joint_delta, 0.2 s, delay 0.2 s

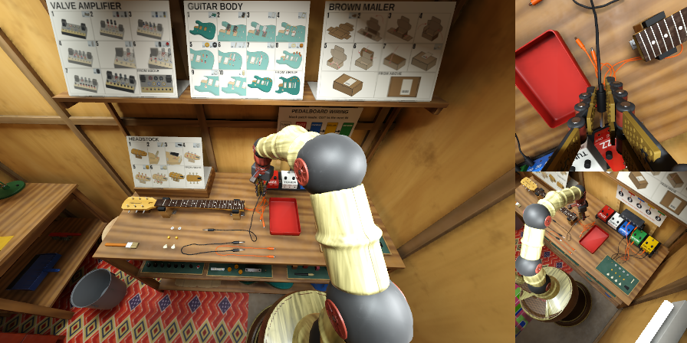R joints -10 13 28 87 1 52 43, 606 103 197, 0 1 -100, 56 83 1, 12. Torso joints 246. Base. Camera 58 185 900, 70 -8 -71, -11 -99 0

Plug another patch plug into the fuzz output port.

R560567521467489446264488 B500500500
